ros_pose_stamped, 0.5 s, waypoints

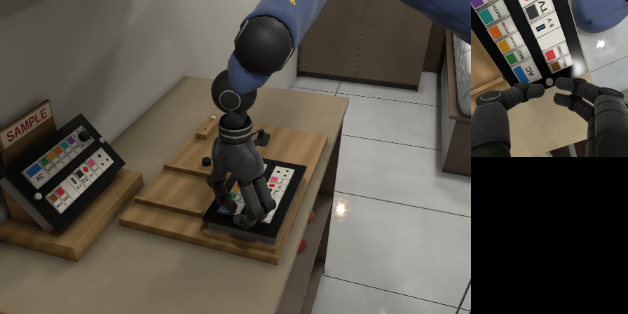R 722 150 92, -2 1 -100, -79 61 2, 16, tips 0 -20 159, 15 19 160, -15 18 160. Base. Camera 587 877 697, 16 -83 -54, -98 -18 -1
pose: {position: {x: 0.7219, y: 0.1498, z: 0.0920}, orientation: {x: 0.443, y: -0.896, z: -0.008, w: 0.008}}
gripper: {position: 0.0161}
thumb: {thumb_x: 0.0000, thumb_y: -0.0200, thumb_z: 0.1588}
index: {index_x: 0.0152, index_y: 0.0189, index_z: 0.1602}
middle: {middle_x: -0.0152, middle_y: 0.0183, middle_z: 0.1601}
base: {forward: 0.0000, left: 0.0000, turn_left: 0.000}

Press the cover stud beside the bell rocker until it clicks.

pose: {position: {x: 0.7219, y: 0.1498, z: 0.0900}, orientation: {x: 0.443, y: -0.896, z: -0.007, w: 0.007}}
gripper: {position: 0.0140}
thumb: {thumb_x: 0.0000, thumb_y: -0.0199, thumb_z: 0.1588}
index: {index_x: 0.0152, index_y: 0.0172, index_z: 0.1605}
middle: {middle_x: -0.0152, middle_y: 0.0179, middle_z: 0.1595}
base: {forward: -0.0001, left: 0.0002, turn_left: 0.000}
